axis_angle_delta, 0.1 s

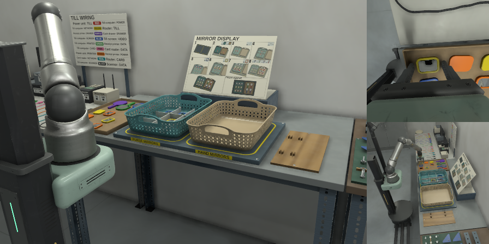R 417 414 -1, 0 1 -100, 100 2 0, 72. Base. Camera -582 -751 479, 82 47 -33, 48 -87 -4

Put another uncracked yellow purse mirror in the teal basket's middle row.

position: 0.0 0.0 0.0; gripper: 5.5
